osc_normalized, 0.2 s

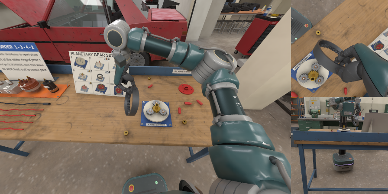R 477 -14 1073, 1 -57 -82, 0 82 -57, 0, tips 14 43 122, 27 56 125, 7 59 126, -10 43 56, -22 42 51. Base. Head -9 48. Camera 133 -15 1390, 66 -11 -75, -16 -99 0

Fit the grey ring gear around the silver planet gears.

[-0.059, -0.244, 0.068, -0.001, 0.005, 0.211, 1.00, 0.000, 0.000, 0.000, 0.000, 0.000, 0.000, -0.003, -0.008, -0.007, 0.000, 0.000, 0.000, 0.000, 0.000, 0.000, 0.000, 0.000, 0.000, 0.000, 0.000]
